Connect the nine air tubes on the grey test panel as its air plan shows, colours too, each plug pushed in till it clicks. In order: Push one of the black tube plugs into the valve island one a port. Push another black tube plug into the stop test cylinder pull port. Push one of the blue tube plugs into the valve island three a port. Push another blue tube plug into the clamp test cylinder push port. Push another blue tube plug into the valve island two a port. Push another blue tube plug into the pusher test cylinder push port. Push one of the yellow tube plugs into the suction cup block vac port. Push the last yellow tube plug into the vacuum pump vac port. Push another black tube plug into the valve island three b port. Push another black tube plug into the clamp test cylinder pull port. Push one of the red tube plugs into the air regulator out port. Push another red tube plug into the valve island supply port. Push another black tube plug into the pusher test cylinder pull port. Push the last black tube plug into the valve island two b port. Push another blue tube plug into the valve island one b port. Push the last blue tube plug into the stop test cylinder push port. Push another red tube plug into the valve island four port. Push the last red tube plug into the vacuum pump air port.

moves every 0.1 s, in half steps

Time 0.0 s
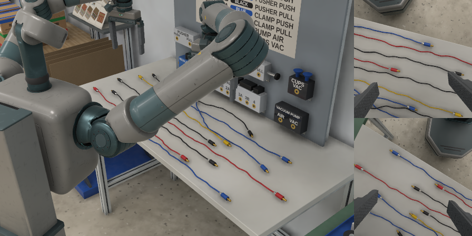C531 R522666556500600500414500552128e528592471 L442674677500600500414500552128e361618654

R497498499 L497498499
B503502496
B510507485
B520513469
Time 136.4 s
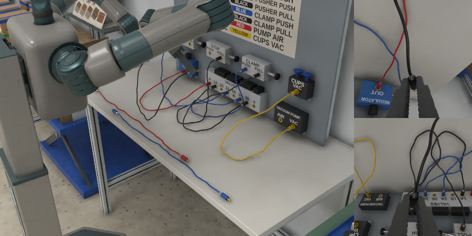C531 R509682634553582521462501592013e522599555 L458704725520582553407500536013e387615742

R546604589503452501500 L579466508502540499500
R556606583503464501500 L579466508502540499500
R564606578502478499500 L578466510502540499500
R569604574e507582536 L577468512499538498500e498482497
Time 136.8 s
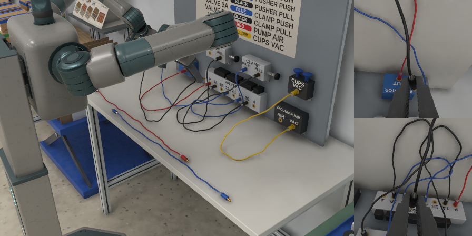C531 R516696647547582532443501582013e525613557 L469699727530582549415499553013e386612741

R573604572e502578544 L575470513499538498500
R578602569e500576540 L577474517499538498500
R580602565e497578540 L578478518502538499500
R585600562e494582542 L583484525502536499500
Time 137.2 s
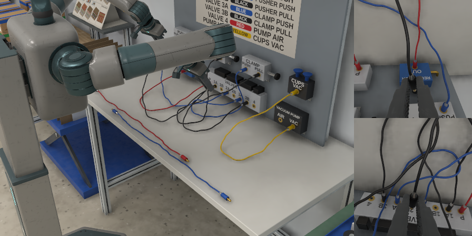C531 R530715660546582533441501581013e525625565 L483695730541582540430500572013e386610741

R586598559e490576547 L583490530502532499500
R580590553 L577496534
R569578544 L564502533499512498500
R544550528 L541500523
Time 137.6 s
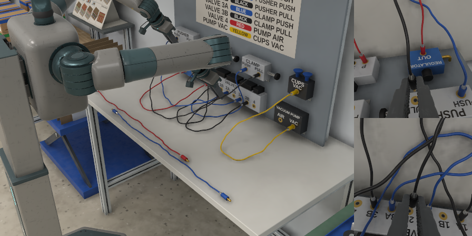C531 R542730670546582533441501581013e523636572 L496694735546582534441500581013e390610740

R524526511
L506496501
R501502494502500499500
R501500494
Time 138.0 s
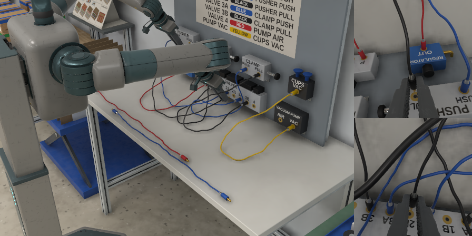C531 R545733672547582534441500581013e523639574 L499694737547582533442500581013e391611740

hold
hold
hold
hold
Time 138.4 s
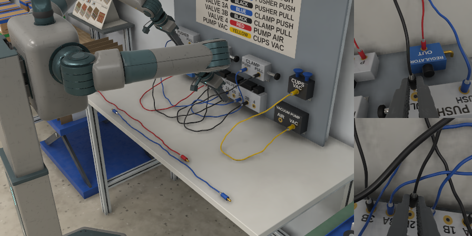C531 R546733672547582534441500581013e523639574 L499695737546582533442500581013e391611740

R500496496
R500496496
L500496496
hold
